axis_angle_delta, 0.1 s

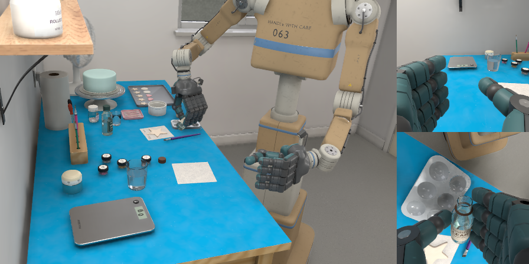R 281 -363 57, 8 21 -97, 26 94 22, 30, tips 0 -31 179, 43 25 183, 14 25 183, -14 25 183, -43 25 183. L 632 73 122, 73 -69 0, -69 -73 -1, 53, tips 0 41 181, 43 -38 183, 14 -38 183, -14 -38 183, -43 -38 183. Camera 1689 342 730, -82 -38 -42, -45 89 7

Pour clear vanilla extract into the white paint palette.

right position: -0.1 0.0 0.3; rotation: 0.26 0.96 0.10 3.5; gripper: 1.5; thumb: 0.0 2.2 -0.7; index: 0.0 -1.0 -0.3; middle: 0.0 -1.0 -0.3; ring: 0.0 -1.0 -0.4; little: 0.0 -1.0 -0.3
left position: -0.1 0.1 0.0; rotation: -0.91 -0.40 -0.09 0.1; thumb: 0.0 0.0 0.0; index: 0.0 0.1 0.0; middle: 0.0 0.1 0.0; ring: 0.0 0.0 0.0; little: 0.0 0.1 0.0
